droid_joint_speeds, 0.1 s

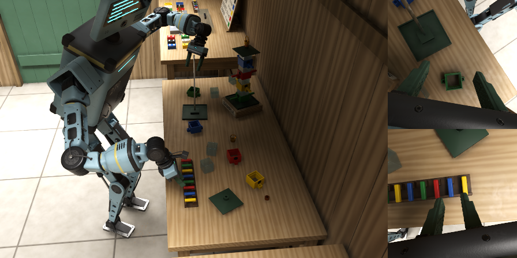R joints 59 55 -29 98 -114 78 -6, 559 -372 880, 38 22 -90, 50 -87 -1, 27. L joints 77 90 -53 116 -65 88 -86, 345 388 975, -16 -40 -90, -93 38 -1, 72. Torso joints 428. Base. Camera 965 -1355 1968, -26 74 -61, 95 33 -1

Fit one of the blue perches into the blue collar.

[-0.03, -0.24, -0.13, -0.22, -0.29, -0.16, 0.24, 0.75, 0.00, -0.01, 0.00, -0.01, 0.00, 0.00, -0.01, 0.34, 0.000, 0.000, 0.000, 0.00]
